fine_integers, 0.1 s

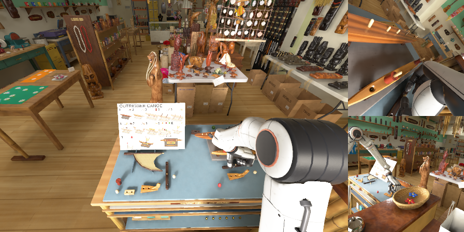R 585 31 22, -15 -17 -97, 73 -68 0, 6, tips 25 47 155, 25 86 156, 9 62 105, -14 57 93, -31 56 84. Base. Camera 21 190 758, 72 30 -62, 38 -92 0
58531,3130,2186,27825,12042,-3154,586,2453,4684,15455,2510,8630,15614,899,6169,10543,-1385,5748,9341,-3056,5581,8435,0,0,0

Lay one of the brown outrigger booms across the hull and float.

58516,3151,2159,27823,12057,-3138,509,2460,4836,15460,2493,8554,15636,890,6170,10553,-1387,5751,9345,-3030,5583,8447,-17,-13,0
